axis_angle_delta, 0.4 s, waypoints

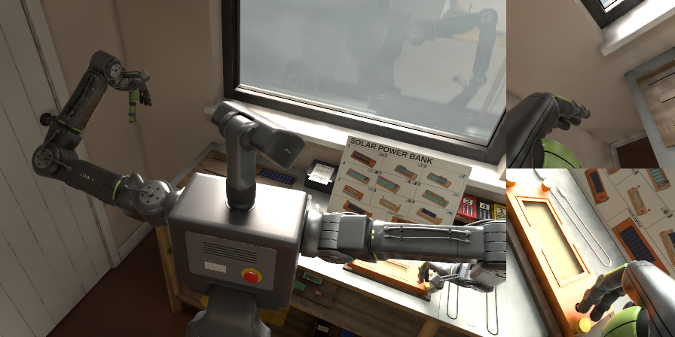R 220 -533 52, 3 1 -100, 92 38 3, 21, tips 15 29 124, 24 65 125, 6 64 125, -10 40 66, -21 39 60. L 400 445 396, 0 0 -100, -100 0 0, 96, tips 15 12 123, 21 -106 124, 4 -106 125, -13 -107 122, -28 -104 102. Base. Camera -557 -154 1006, 77 17 -62, 24 -97 3

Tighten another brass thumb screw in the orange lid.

right position: 0.1 0.1 -0.2; rotation: 0.01 0.01 1.00 51.7; gripper: 2.1; thumb: 0.0 -0.1 0.0; index: 0.0 0.0 0.0; middle: 0.0 0.1 0.0; ring: 0.0 0.0 0.0; little: 0.1 0.0 0.0
left position: 0.1 0.0 -0.1; rotation: -0.07 0.97 0.21 0.1
base: 0.0 0.0 0.0
